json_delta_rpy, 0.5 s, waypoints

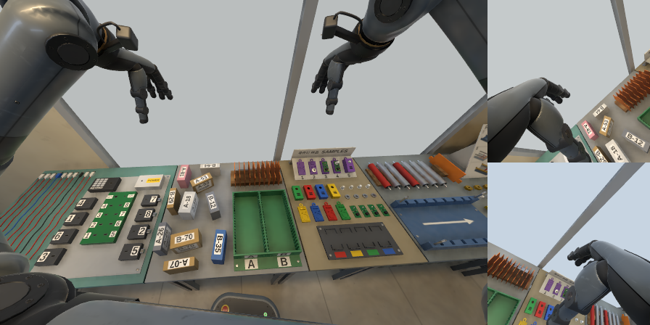R 560 -164 550, 0 0 -100, 100 0 0, 96, tips 17 -13 122, 29 106 123, 6 107 125, -18 107 121. L 497 262 543, 0 0 -100, -100 0 0, 96, tips 17 13 122, 29 -106 123, 6 -107 125, -18 -107 121. Base. Camera 133 8 742, 68 6 -73, 9 -100 0

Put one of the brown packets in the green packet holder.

{"right": {"position": {"x": -3.0, "y": -0.8, "z": 1.3}, "rotation": {"roll": 0.0, "pitch": -0.2, "yaw": 0.0}}, "left": {"position": {"x": -2.6, "y": -1.3, "z": 0.8}, "rotation": {"roll": 0.0, "pitch": -0.2, "yaw": 0.0}}, "base": {"forward": -1.6, "left": -0.2, "turn_left": 11.4}}
